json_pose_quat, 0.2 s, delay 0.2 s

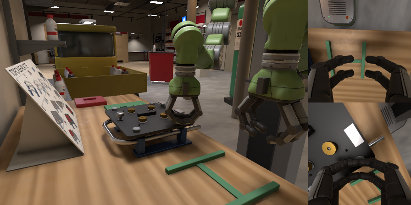R 479 73 73, 1 0 -100, -85 53 -1, 0, tips 18 -6 127, 18 5 127, -18 5 131, -18 -6 131. L 431 310 114, 0 0 -100, -1 100 0, 24, tips 18 20 131, 18 -20 131, -18 -20 131, -18 20 130. Base. Camera 818 536 302, -44 -85 -28, -89 46 0
{"right": {"position": [0.479, 0.073, 0.073], "rotation": [0.003, -0.485, 0.875, -0.003], "gripper": 0.000, "thumb": [0.018, -0.006, 0.127], "index": [0.018, 0.005, 0.127], "middle": [-0.018, 0.005, 0.131], "ring": [-0.018, -0.006, 0.131]}, "left": {"position": [0.431, 0.310, 0.114], "rotation": [0.001, -0.005, 1.000, 0.001], "gripper": 0.024, "thumb": [0.018, 0.020, 0.131], "index": [0.018, -0.020, 0.131], "middle": [-0.018, -0.020, 0.131], "ring": [-0.018, 0.020, 0.130]}, "base": [0.000, 0.000, 0.000]}

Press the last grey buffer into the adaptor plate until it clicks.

{"right": {"position": [0.478, 0.069, 0.079], "rotation": [0.000, -0.483, 0.875, -0.001], "thumb": [0.018, -0.006, 0.128], "index": [0.018, 0.002, 0.127], "middle": [-0.018, 0.001, 0.127], "ring": [-0.018, -0.002, 0.126]}, "left": {"position": [0.433, 0.311, 0.113], "rotation": [0.000, -0.005, 1.000, 0.001], "thumb": [0.018, 0.021, 0.130], "middle": [-0.018, -0.021, 0.130], "ring": [-0.018, 0.021, 0.130]}}
